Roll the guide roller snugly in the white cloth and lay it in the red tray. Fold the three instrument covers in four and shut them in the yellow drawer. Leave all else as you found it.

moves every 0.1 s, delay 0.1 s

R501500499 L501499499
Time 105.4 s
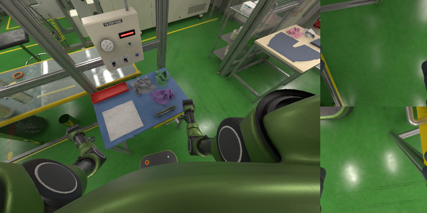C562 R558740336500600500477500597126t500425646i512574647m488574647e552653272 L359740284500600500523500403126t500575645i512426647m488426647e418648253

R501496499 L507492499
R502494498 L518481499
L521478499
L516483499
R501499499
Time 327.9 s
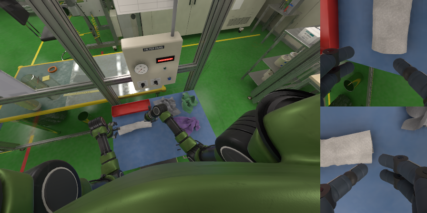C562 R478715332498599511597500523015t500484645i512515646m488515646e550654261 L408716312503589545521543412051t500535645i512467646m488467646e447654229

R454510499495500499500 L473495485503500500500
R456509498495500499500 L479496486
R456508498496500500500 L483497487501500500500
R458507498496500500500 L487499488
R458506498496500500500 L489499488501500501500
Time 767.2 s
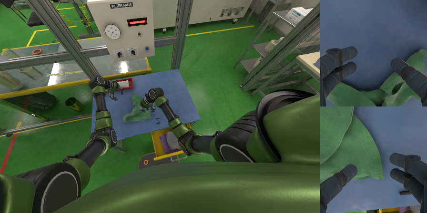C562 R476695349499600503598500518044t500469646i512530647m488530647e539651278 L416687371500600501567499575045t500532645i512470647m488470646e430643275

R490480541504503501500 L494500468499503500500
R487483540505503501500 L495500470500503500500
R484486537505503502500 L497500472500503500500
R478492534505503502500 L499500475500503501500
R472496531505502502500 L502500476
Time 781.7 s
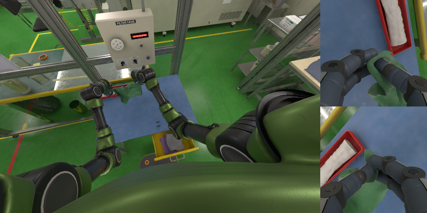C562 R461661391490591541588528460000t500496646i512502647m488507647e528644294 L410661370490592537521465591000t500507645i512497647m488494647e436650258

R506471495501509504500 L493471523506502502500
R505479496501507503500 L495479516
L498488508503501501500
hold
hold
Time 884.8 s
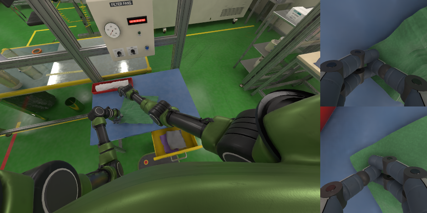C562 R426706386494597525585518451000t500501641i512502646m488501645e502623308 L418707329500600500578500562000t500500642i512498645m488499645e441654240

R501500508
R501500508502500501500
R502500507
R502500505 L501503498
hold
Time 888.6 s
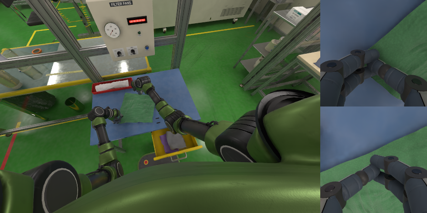C562 R459694389496599516590511458000t500499642i512504646m488504646e524640300 L418707329500600500578500562000t500500642i512499645m488499645e441654239

R547500498494496497500t500497501
R548503497493495498500
R547505497493495498500i500499500
R547507496493494498500t500497501
R547508495493494498500t500496501
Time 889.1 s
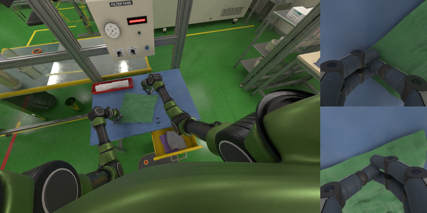C562 R478695387498600507593504464000t500499642i512504647m488504646e532643299 L418707329500600500578500562000t500500642i512499645m488499645e441654239

R546508496493495498500i500500499
R534506496495496498500m500501500
R519504497i500501500m500501500
hold
hold
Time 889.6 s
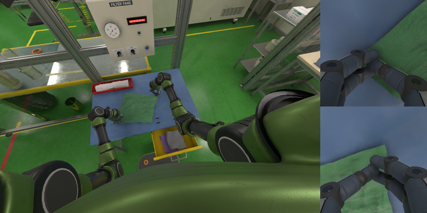C562 R491697386500600501595500469000t500498642i512504646m488504646e537644299 L418707329500600500578500562000t500500642i512499645m488499645e441654239

hold
R500499500
hold
R500499501t500496501
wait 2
Rm500502500
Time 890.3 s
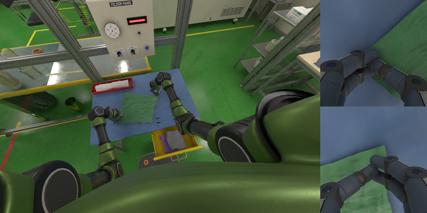C562 R491697387500600501595500469000t500497642i512504646m488504646e537644299 L418707329500600500578500562000t500500642i512499645m488499645e441654239

hold
hold
hold
hold
Rt500499501
Rm500499500
hold
Ri500499500
Rm500499500
Rt500500501
Rm500499500
Rt500501501
Rt500501500m500498500
hold
Ri500498499
Rt500501500m500498499
hold
Rm500498499
hold
Ri500498499m500498499
hold
hold
hold
Ri500497499m500497499
hold
hold
hold
hold
hold
hold
Rm500497499
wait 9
R500500499 L507491498
R500500499499500500500 L514480498
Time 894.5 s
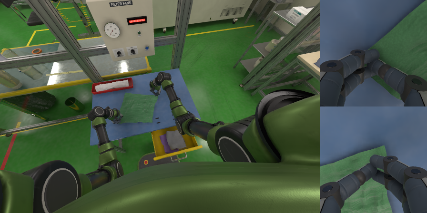C562 R491697387500600501595500469000t500495644i512504647m488504647e537644299 L419706328500600500578500562000t500500642i512498645m488499645e441654239

L524474499500502500500
R501500498 L532476500500504500500
R501501497 L540483500500506500500
L545488501500507500500
R500501498 L547491501500507499500t500491495i500509496m500509496
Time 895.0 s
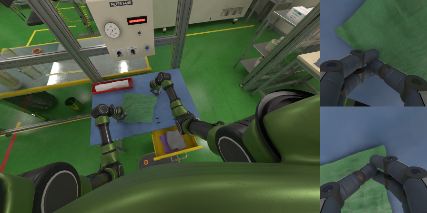C562 R491698386500600500595499469000t500495644i512504647m488504647e537644299 L432698328499600500582501558000t500500642i512498645m488499645e443654237

R500501498 L548493501500507499500t500496498i500504498m500504498
R500502498 L548494502500506499500t500502501i500499500m500499500
R500502497 L548495501500506500500t500504502i500498501m500498501
R500502497 L548498501500506500500t500503501i500499500m500499500
R500503496 L548500501500507499500
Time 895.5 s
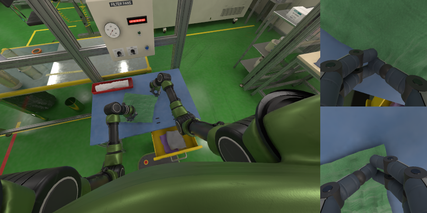C562 R491699385500600500595499469000t500495644i512504647m488504647e537644298 L452696329499600499587501550000t500502643i512496646m488496646e444654236

R500504496 L548504501500506499500t500502500
R499505496 L547508501501506499500m500499500
R499507497 L545513500501505500500i500499500
R499509497 L541516500501505500500t500502500
R500513496 L535522499500504499500
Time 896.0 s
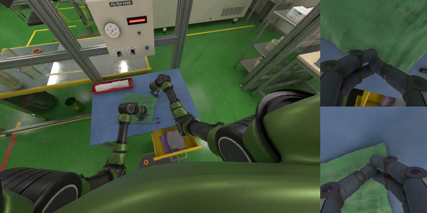C562 R490701384500600500595499469000t500495644i512504647m488504647e537644298 L471700330499600500590501543000t500502643i512496646m488497646e445654237

R500515496 L528526499500503499500t500503501
R500512497 L517521499
hold
L502503499t500495498i500505498m500504498
Rt500508496i500492496m500492496 Lt500488493i500511495m500510495
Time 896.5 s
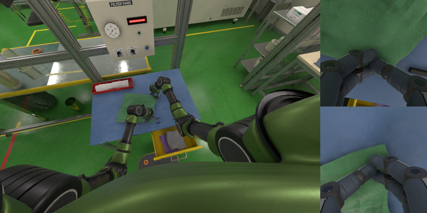C562 R490706383500600500595499469000t500495644i512504647m488504647e537645297 L478706330500600500592500540000t500503642i512496645m488497645e445654238

R500500499t500515492i500487493m500486493 Lt500484491i500513493m500513493
R500500499t500518490i500484492m500484492
Rm500485492 Lt500487493i500512494m500512494
Lt500487493
R500499498 Lm500512494
hold
Lt500486493i500513494m500513494
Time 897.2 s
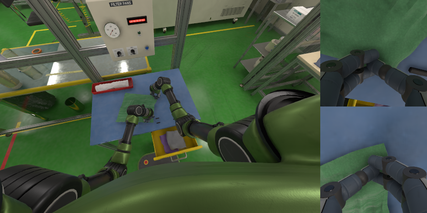C562 R490706383500600500595500469000t500499642i512501646m488502646e537645297 L478707330500600500592500540000t500500641i512498645m488499644e445654238

R500500499t500516491i500487492
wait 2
Rt500515492
Ri500486493
hold
R500501499 L500501499
R500502499
R500503499 L500502499
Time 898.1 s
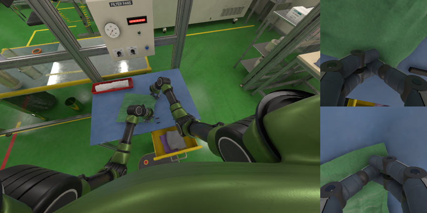C562 R490706383500600500595500469000t500500643i512502646m488502646e537645297 L478707330500600500592500540000t500499642i512498645m488499645e445654238

R500503499
hold
hold
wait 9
R500502499
R500502501
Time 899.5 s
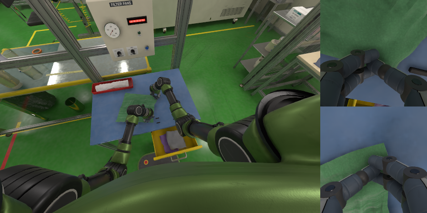C562 R490706384500600500595500469000t500500643i512502646m488501646e537645298 L478707330500600500592500540000t500499642i512499645m488499645e445654239

R499502504
R499502507
R499502509
R499502509 L501502498
R499502509
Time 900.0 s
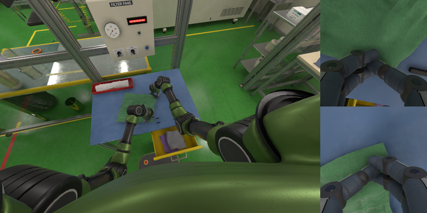C562 R490706386500600500595500469000t500500643i512502646m488501646e536643300 L478707330500600500592500540000t500499642i512499645m488499645e445654239

R499502509
R500502509 L500503498
R500502508500500501500
R500502508 L500502498
R499502509 L501502498
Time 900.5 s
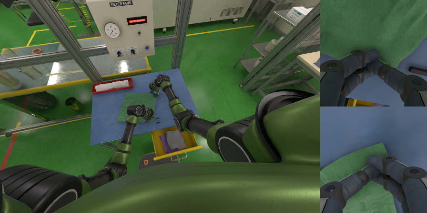C562 R489706390500600500595500469000t500500643i512502646m488501646e535641304 L478707330500600500592500540000t500499642i512499645m488499645e445654238

R499502509
R499502509 L501503498
R500502509
R500502507
Li500512494
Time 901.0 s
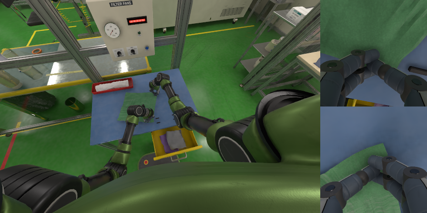C562 R488706394499600499595500469000t500500643i512501645m488501646e534639308 L478707330500600500592500540000t500499642i512499645m488499645e445654238

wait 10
R501500501 L500500497
R501493501e500490501 L500493497e500491499
R501483501e500482501 L500483498e500482499
R501473500e500474500 L500474499e500475500
R501471499e500473500 L500472499e500473501
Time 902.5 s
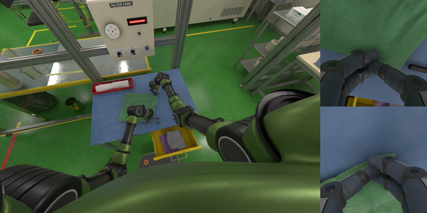C562 R488707394499600499595500469000t500500642i512502646m488501646e534637307 L479707329500600500592500540000t500499642i512499645m488499645e445653237

R501475498e500473501 L500476498e500473501
R500484499t500508496i500492496m500492496e499480502 L500484499e500481501
R500493499t500505497i500495497m500495497 Lt500490495i500509495m500509495
Rt500501500i500498499m500498499 Lt500496498i500505498m500505498
Rt500497501i500501500m500501500 Lt500501501i500500499m500501500
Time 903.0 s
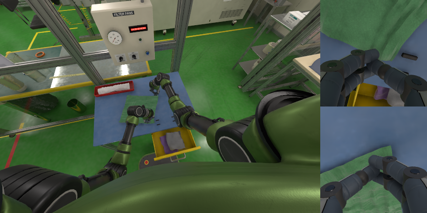C562 R489707394499600499595500469000t500499643i512503646m488503646e534638308 L478707329500600500592500540000t500500642i512498645m488498645e445654238

L500499499t500504502i500498501m500498501
Lt500504501i500498500
Lt500504501
Li500499500m500499500
R500499498501498500500t500498501i500501500m500501500 L497499501500498500500t500504501i500498500m500498500
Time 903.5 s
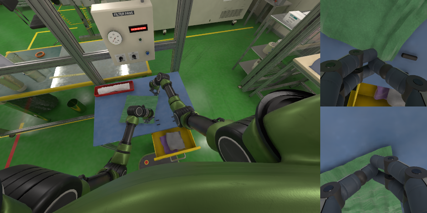C562 R489707394499600500595500469000t500497643i512504646m488504647e534638308 L478707329500600500592500540000t500502643i512496646m488497646e445654237

R500498495502491500500t500488502i500510501m500510501 L490498505500494500500t500513502i500489501m500488501
R500497491502485499500t500476502i500522501m500522501 L483497509500490500500t500526503i500477502m500477502
R501497488503480499500t500474501i500526500m500524500 L478496512501488500500t500528502i500477501m500477501
R501497487503479499500t500480500i500520500m500520500 L476496513501487500500t500521500i500480500m500479500
R501497487503479500500 L475496513501486500500t500510499m500488499
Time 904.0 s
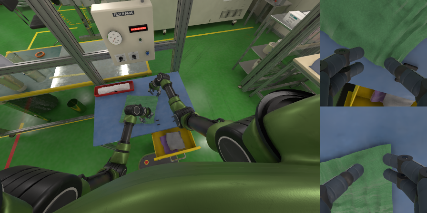C562 R489706390500600503600500491041t500470645i512529647m488528647e535640306 L471706333500600500585500553042t500531645i512472647m488472647e445654238

R501497487503479500500 L475496513500486500500t500504500i500494500
R500497488503478500500i500501500 L476496512500486500500i500498500m500498500
R500497488502478499500 L476496513500486501500t500500501
R501497488502478499500t500501500m500499499 L476496512500486501500t500499500m500501500
R501497487503479499500 L476496513500486501500i500501500
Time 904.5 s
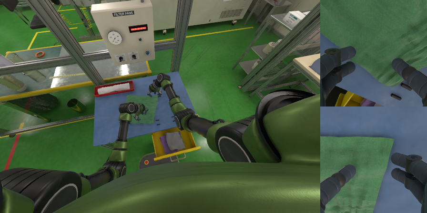C562 R489705386499600507598499519047t500468645i512531647m488531647e535641304 L462705339500600500574500568048t500533645i512468647m488468647e444654240

R501497487503479500500 L476497512500486500500t500499500
R500498486503479499500 L476497513501487500500t500499500
R500498487502479499500 L477498513501487500500
R499499487503479498500 L477498513500487501500
R499501487503479498500 L478500514500487501500
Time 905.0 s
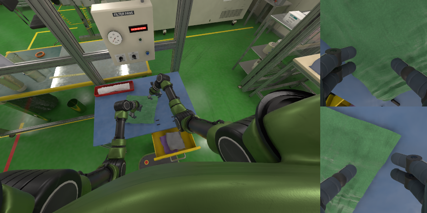C562 R489705381498599511588497548045t500468645i512531647m488530646e535642302 L452704344500600500559500581046t500532645i512469647m488469647e444654244

R499502486503478498500 L478500514500487501500
R498502485502478497500 L479502514500487500500
R498502484502479497500 L479502514500487500500
R498502485503479497500 L479502514501487500500
R498502485503479497500 L479502514501487500500
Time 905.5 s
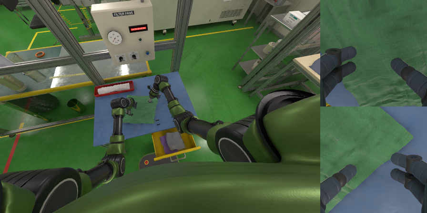C562 R488706376497599514569491572045t500468645i512531647m488530646e534643300 L443705351500600500543500590046t500532645i512469647m488469647e443653248

R498502485503479497500 L479503514501487501500
R498502485503479497500 L479502514500487501500
R498503485503479497500 L479502514500487501500
R498503485503479497500 L480502514500488500500
R498503485502479497500 L480503514500488500500
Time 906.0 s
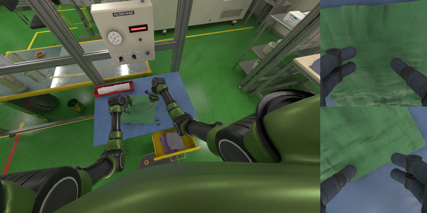C562 R487707369496598518540485590045t500468645i512531647m488530646e533644297 L433706357500600500524500597046t500532645i512469647m488469647e441652254

R498504485502479497500 L480504513500488500500
R498505486502479497500 L481507512500487500500
R498509487499480497500 L483510511501488500500
R499512488494482496500 L486515509501490501500
R499513490491485496500 L490516507501492501500
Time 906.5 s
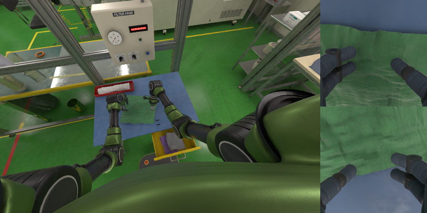C562 R486710364496598517515484598045t500468645i512531647m488530646e532644296 L426710362500600500508500600046t500532645i512469647m488469647e440650259

R499509493 L494513503
hold
hold
L501499499500500500500
R501499499 L501498499
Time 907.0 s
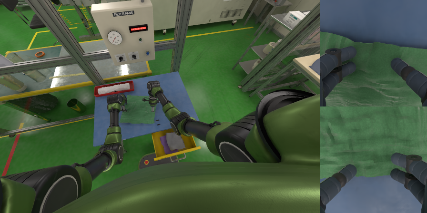C562 R486713362497599511506490599045t500468645i512531647m488530646e530642299 L425713363500600500504500600046t500532645i512469647m488469647e439650260

hold
hold
hold
R501502499498500499500 L501502499
R501505499496500499500 L502504499
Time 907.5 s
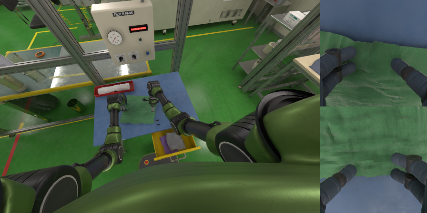C562 R486713363497599510506490599045t500468645i512531647m488530646e530642299 L425713363500600500504500600046t500532645i512469647m488469647e439650260

R501507500495500499500 L503507499
R500507500494500499500 L503507500
R500508500494499498500 L503508500
R500507499495499498500 L502507499
R501505499
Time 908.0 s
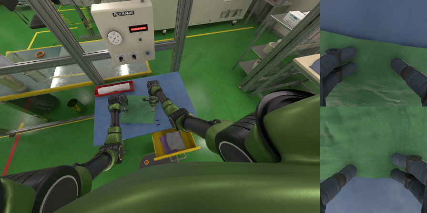C562 R486717363500600502506498600045t500468645i512531647m488530646e527638305 L426717363500600500504500600046t500532645i512469647m488469647e439650261

R501502499498500500500 L501502499
R501500499
hold
Ri500499499
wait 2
R500500499 L500501499
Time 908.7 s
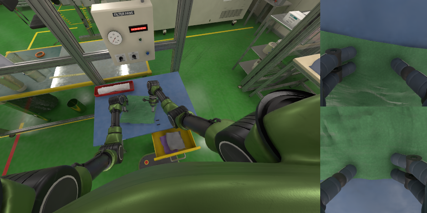C562 R486717363500600500506500600045t500468645i512530646m488530646e526637306 L426717363500600500504500600046t500532645i512469647m488469647e440650261

R500501499
hold
Rm500501501 L500502499
hold
R500502499t500500501
hold
Lm500501499
Rm500502501 Li500500499
R501502499 Lm500501500
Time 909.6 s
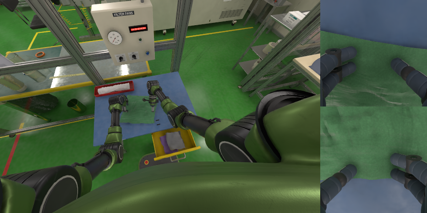C562 R486717363500600500506500600045t500469646i512530646m488530647e526636307 L426717364500600500504500600045t500532645i512470646m488470646e439650262

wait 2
Rt500505500i500497501m500496500 Lt500496501i500503501m500503501
Rt500506500i500496501m500495500 Lt500495500m500504500
Li500504501
Rt500506500i500495500m500495500 Lt500494500i500504500m500505500
Rt500506500i500494500m500495500 L501502499t500495500i500505500
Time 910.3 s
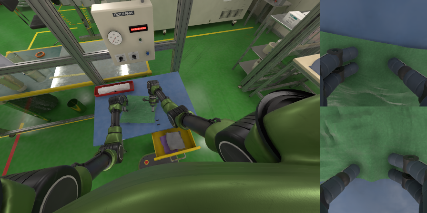C562 R486717363500600500506500600035t500474646i512526647m488526647e526637307 L426717364500600500504500600036t500527645i512472646m488473646e439650262

R501501499t500506500i500494500m500495500 Lt500495500m500504500
Rt500505500i500494500m500495500 Lt500495500i500504500m500504500
R501502499t500505500i500494500m500495500 Lt500495500i500504500m500504500
Rt500505500i500494500m500495500 Lt500495500i500504500m500504500
Rt500505500i500494500m500495500 Lt500495500i500504500m500504500
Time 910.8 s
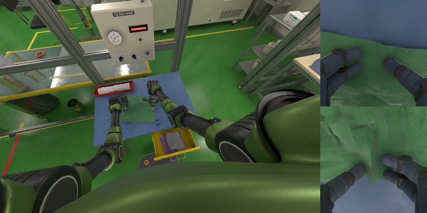C562 R486717363500600500506500600020t500482645i512518647m488518647e526637307 L426717364500600500504500600025t500520646i512478646m488478646e439650261

Rt500505500i500494500m500495500 Lt500495500i500504500m500505500
Rt500505500i500494500m500495500 Lt500495500i500504500
Rt500505500i500494500m500495500 Lt500494500i500504500m500505500
Rt500505500i500494500m500495500 Lt500494500i500504500m500505500
Rt500505500i500494500m500495500 Lt500494500i500505500m500506500
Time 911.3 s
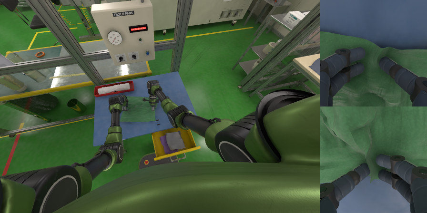C562 R486717363499600500506500600006t500489645i512511647m488512647e526637307 L426717364500600500504500600014t500514646i512482646m488482647e439650261

Rt500505500i500494500m500495500 Lt500494500i500504500m500505500
Rt500505500i500494500m500495500 Lt500494500i500504500m500505500
Rt500505500i500493499m500494500 Lt500494500i500504500m500505500
R501502498t500506500i500493499m500494500 Lt500494500i500504500m500505500
Rt500501500i500498499m500494500 Lt500494500i500505500m500505500
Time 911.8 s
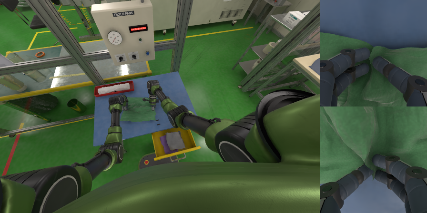C562 R486717363499600500506500600000t500492647i512506648m488507648e526637307 L426717364500600500504500600001t500506646i512487647m488488647e439650261

R501502498t500507497i500493497m500495498 Li500505500m500506500
Rt500516492i500485494m500487494 Lt500499499i500506500m500507499
Rt500524487i500479490m500482490 L500503498i500507499m500508499
Rt500526485i500478489m500480489 Lt500492497i500505498m500506498
L500502498t500482492i500511495m500511495
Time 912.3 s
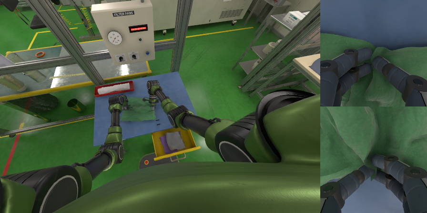C562 R486717363499600500506500600000t500493646i512505648m488505647e526637307 L426717364500600500504500600000t500507647i512490648m488492648e439650261

Lt500474486i500517491m500517491
Lt500473484i500520490m500519490
Li500519491
Lt500476485
hold
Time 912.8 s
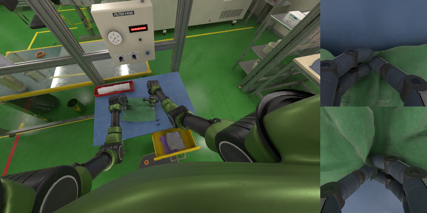C562 R486717363499600500506500600000t500494646i512505648m488505647e526637307 L426717364500600500504500600000t500503646i512490647m488491647e439650261

L500503499
hold
R500502499
L500502498
hold
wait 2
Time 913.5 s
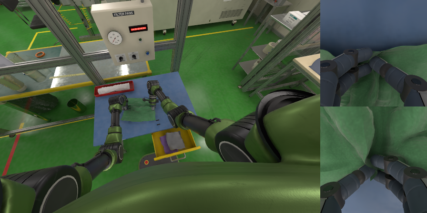C562 R486717363500600500506500600000t500494646i512505647m488505647e526637307 L426717364500600500504500600000t500503645i512490647m488491647e439650261

L500503499
hold
hold
L500502498
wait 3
R501501498
hold
L500503499
hold
hold
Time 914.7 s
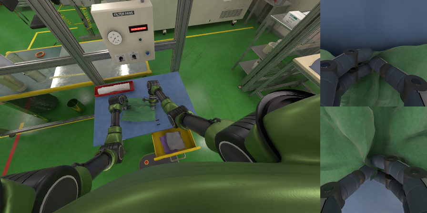C562 R486717363500600500506500600000t500494646i512505648m488505647e526637307 L426717364500600500504500600000t500503645i512490647m488491647e439650261

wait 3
R500500499 L500501498
R500495499e499492502 L500496498e500493501
R500489499e499485502 L500490498e500487501
R501485499e499481502 L500486499e500482501
R501487499e499485502 L500488499e500486502
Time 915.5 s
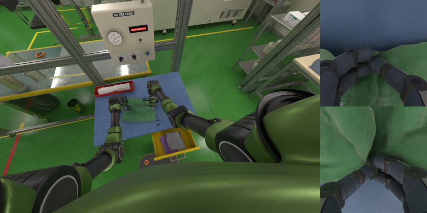C562 R486717363500600500506500600000t500494646i512504647m488505647e526636306 L426718363500600500504500600000t500502645i512491646m488491647e440649261

hold
L501497499
hold
hold
R501494499505500501500 L500493499502500500500
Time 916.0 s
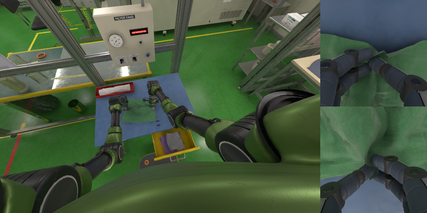C562 R486718363500600500506500600000t500494646i512504647m488505647e526637307 L426718363500600500504500600000t500502645i512491646m488491647e440650261

R501488498510500502500 L500487499504501501500
R502483497514499503500 L499482498506501501500
R502481496515499503500 L500480498507500502500
R503481497515499503500 L499480498507500502500
R502481498515500503500 L499479500507500502500
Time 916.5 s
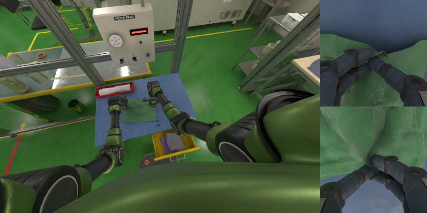C562 R486712363497599515505485599000t500494646i512504647m488505647e531644295 L425712363498600507504493600000t500502645i512491646m488491647e440651256

R501480500515500503500 L499478500507500501500
R500477501515499504500 L499476501507500501500
R500475501515499504500 L499474501507500502500
R500472502515499503500 L499472502508499502500
R499471503515499503500 L499470503508499502500
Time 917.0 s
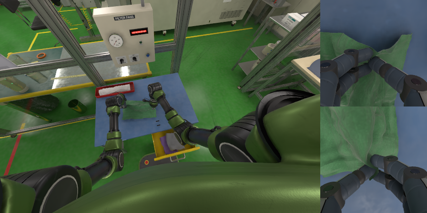C562 R487703364491593536506465593000t500494646i512504647m488504647e536649284 L425703364496599517505484599000t500502645i512490646m488491647e441652251

R499469505515499503500 L498469503508499502500
R498471506515499503500 L498470504508499502500
R497472509514499503500 L496472506508499502500
R494476512512499502500 L495475509507499501500
R492479516509498501500 L492479512506498501500
